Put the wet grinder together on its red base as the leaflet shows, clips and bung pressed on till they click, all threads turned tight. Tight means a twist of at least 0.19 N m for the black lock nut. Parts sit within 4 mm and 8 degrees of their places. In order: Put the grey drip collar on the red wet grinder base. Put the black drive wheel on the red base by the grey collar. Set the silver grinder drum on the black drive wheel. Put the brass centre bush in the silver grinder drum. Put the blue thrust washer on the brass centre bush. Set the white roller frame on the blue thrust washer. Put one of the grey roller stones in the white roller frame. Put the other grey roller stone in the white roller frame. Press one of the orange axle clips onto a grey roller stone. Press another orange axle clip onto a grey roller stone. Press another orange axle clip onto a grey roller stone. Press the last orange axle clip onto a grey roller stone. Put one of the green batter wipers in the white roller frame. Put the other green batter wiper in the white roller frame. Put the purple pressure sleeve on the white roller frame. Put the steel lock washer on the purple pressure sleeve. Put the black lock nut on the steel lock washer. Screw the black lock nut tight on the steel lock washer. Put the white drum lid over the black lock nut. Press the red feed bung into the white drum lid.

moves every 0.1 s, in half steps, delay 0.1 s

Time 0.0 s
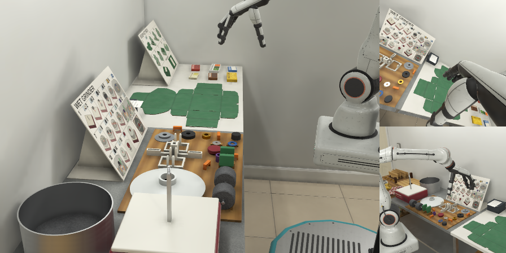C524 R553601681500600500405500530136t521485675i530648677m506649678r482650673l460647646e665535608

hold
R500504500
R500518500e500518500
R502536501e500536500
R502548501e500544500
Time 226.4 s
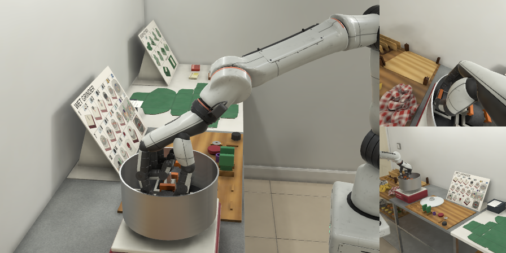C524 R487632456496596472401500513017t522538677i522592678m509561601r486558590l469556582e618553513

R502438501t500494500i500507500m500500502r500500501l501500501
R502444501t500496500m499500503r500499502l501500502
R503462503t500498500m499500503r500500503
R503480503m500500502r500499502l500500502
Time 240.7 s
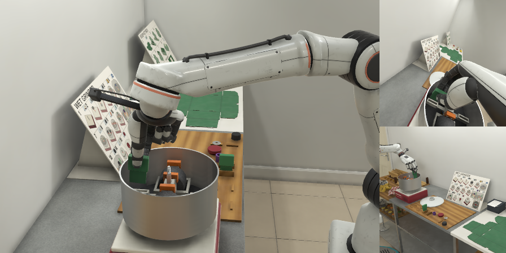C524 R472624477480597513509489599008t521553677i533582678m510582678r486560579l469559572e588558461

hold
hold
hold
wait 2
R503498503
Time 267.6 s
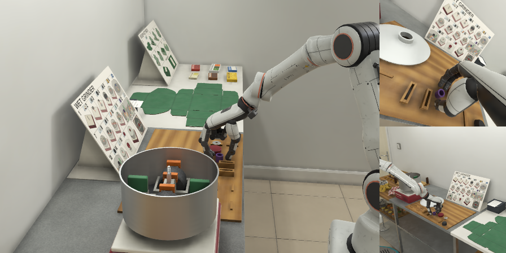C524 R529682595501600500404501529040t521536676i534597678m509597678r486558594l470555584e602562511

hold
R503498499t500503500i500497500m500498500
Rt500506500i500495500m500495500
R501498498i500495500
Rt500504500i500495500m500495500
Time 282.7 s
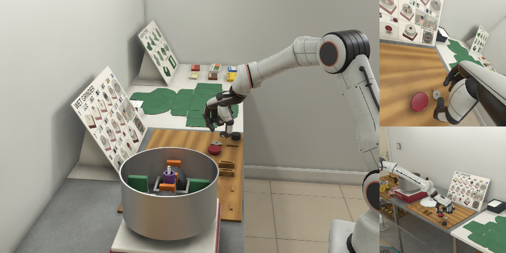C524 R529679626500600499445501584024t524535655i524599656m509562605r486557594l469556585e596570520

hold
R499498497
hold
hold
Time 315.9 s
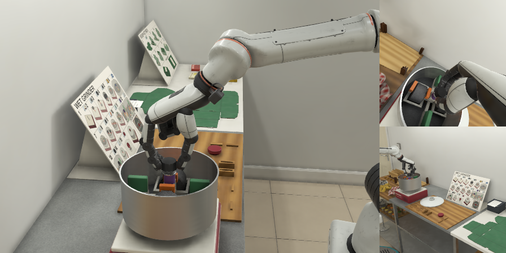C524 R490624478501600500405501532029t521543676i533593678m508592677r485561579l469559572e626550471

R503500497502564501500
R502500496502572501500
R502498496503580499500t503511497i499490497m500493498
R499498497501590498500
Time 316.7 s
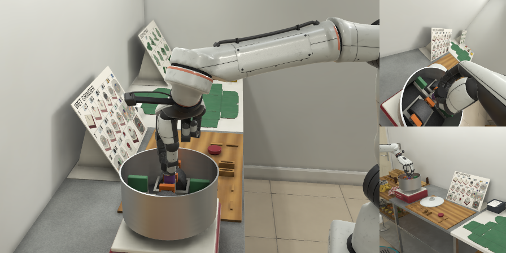C524 R490624477500600500501500600029t522542676i534593678m509592678r485561579l469559572e597554465

R499498497501584498500
R498498499501572498500
R498498499499556497500
R500498500498538499500
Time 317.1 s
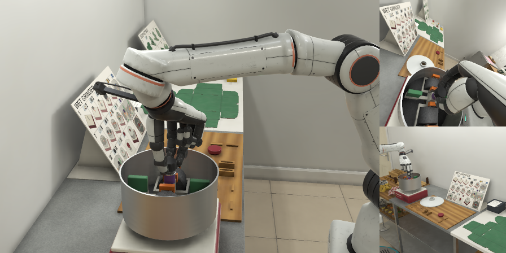C524 R490624477500600500552500585029t521543676i534593678m509592678r485561579l469559572e579562463

R500498500500524500500
hold
hold
hold
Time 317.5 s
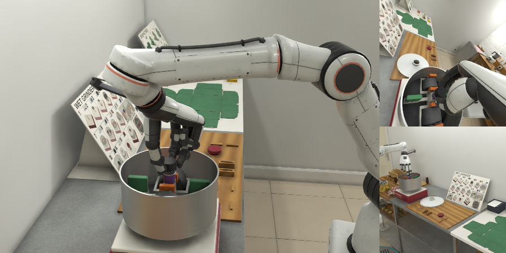C524 R489624477500600500561500579030t521542676i534594678m509592678r485561579l469559572e576564463

Rt501506499i499495499m500497499
Rt500501500i500500501m500499500
Rt500499500i500501500m500501500
Rt500498500i500501500m500501500
Rt500498500i500502499m500502500
Rt500497500i500502500m500502500
Rt500495500i500504499m500505499r500497504l501498504
Rt501495500m500505499r501495505l500498504
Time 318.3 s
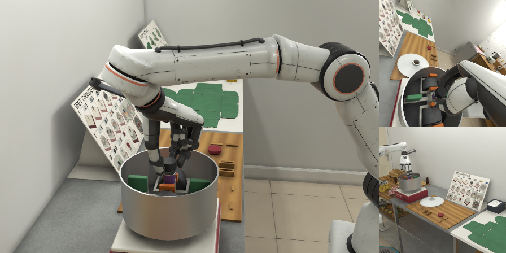C524 R489624476500600500561500579038t521538676i534598678m508597678r485560581l469559573e575564463

Ri500501500m500503500r500500507l501497508
Rm500500501r500499505l500499505
R504498502498496499500l501500504
R504498502497486501500r500500503l501500502
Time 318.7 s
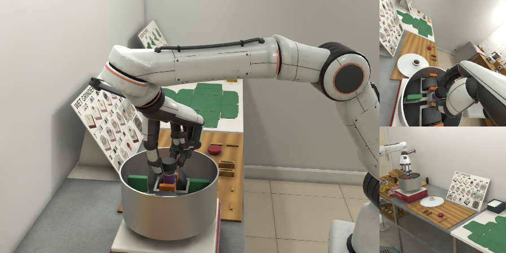C524 R489624476500600500560500580043t521535676i534599678m508599678r486557588l469556581e576564463

R505498504497472503500r500500503l501500502
R505498504493458506500r500500503l500500503
R505496504489442506500r500500503
R504496506487426505500r500500503l501499502
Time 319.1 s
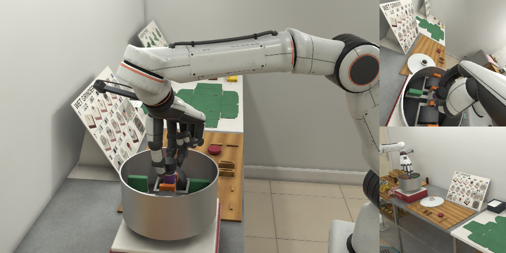C524 R489625477499600494532506595043t522535676i534599678m508599678r486557592l469556584e587558464

R501496507485414504500
R501496507482406501500
R501496507483404499500
R499496506484408497500
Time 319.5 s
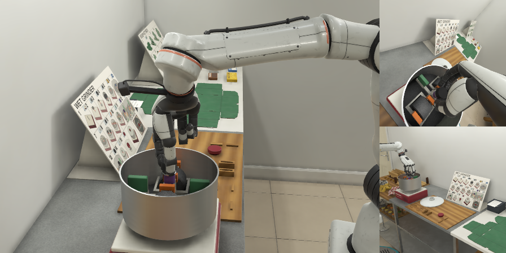C524 R489625477509598483465519592043t522535676i534599678m508599678r486557594l470555585e603552469

R498496504486412496500
R499498502492416498500
R500498500497416503500
R500498500498418504500
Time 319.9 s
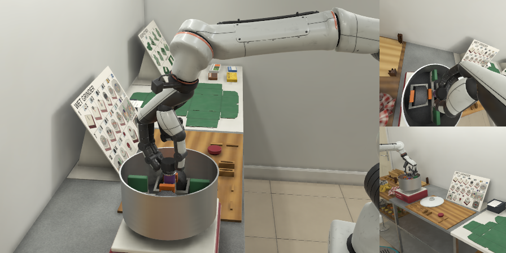C524 R490625477524596488417527550043t522535676i534599678m508599678r486557594l470555585e608551471

R500496500498422504500
R501498498497424501500
R503498497497424501500
R503498499499426502500
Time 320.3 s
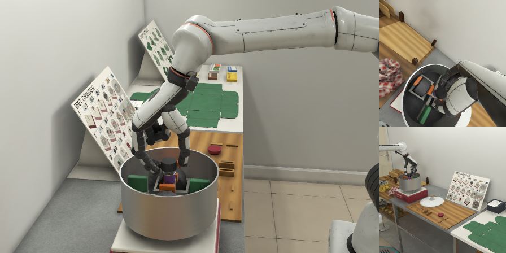C524 R489625477527596503404527494043t522535676i534599678m508599678r486557594l470555585e607551472

R503498499499428502500
R503500499497426501500
R505498498498422499500
R505500498498422499500
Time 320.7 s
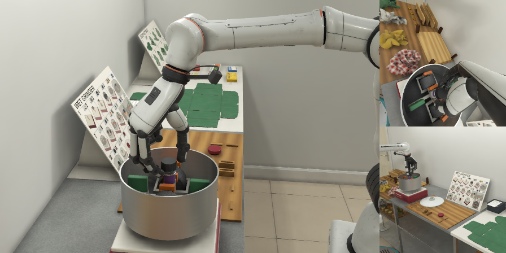C524 R490625477520596517422527443043t522535676i534599678m508599678r486557594l470555585e602552474

R505498498496420498500
R504498500499418497500
R505500503499416497500
R506500501499416497500
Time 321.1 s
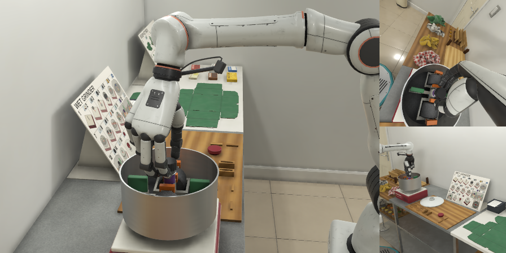C524 R489624477506596526471526408043t522535676i534599678m508599678r486557594l470555585e592555476

R506500501500416496500
R506500501500422496500
R506500501500434496500
R505500503500450496500
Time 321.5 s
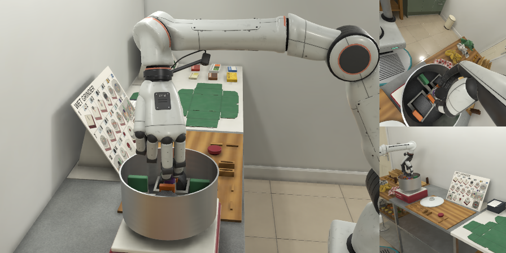C524 R490625477491596525527527407043t522535676i534599678m508599678r486557594l470555585e584559476

R504500502502468496500
R504500502502482496500
hold
R502500501501498498500
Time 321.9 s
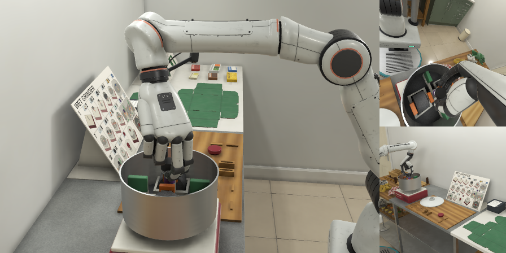C524 R490625478488596524542527413043t522535676i534599678m508599678r486557594l470555585e581561476

hold
hold
Rt500504501i500494500m500494500
hold
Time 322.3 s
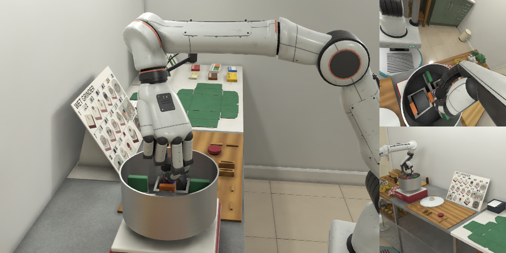C524 R489625477488596524543527414041t522535677i534597678m508598678r486557594l470555585e581561476

Rt500505500i500494500m500494500
Rt500506500i499500500m500494500
Rt500503499i499497499m500498499
Rt500508498i499494498m500497498r500500498l500500498
Rt501512497i499492498m500495497r500500496l501500496
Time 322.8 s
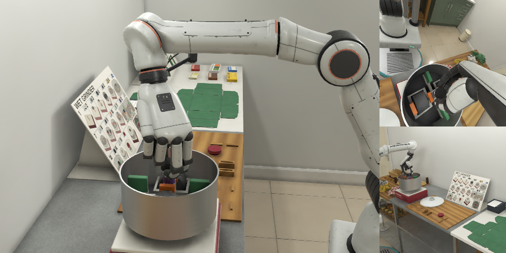C524 R490625477489596524543527414033t522539677i534594678m508593678r486557593l470555585e581561476

Rr500500496
R504496502500504500500r500500496l501501496
R502496501500514500500r500500496l501501496
R502496501499526502500r500501496
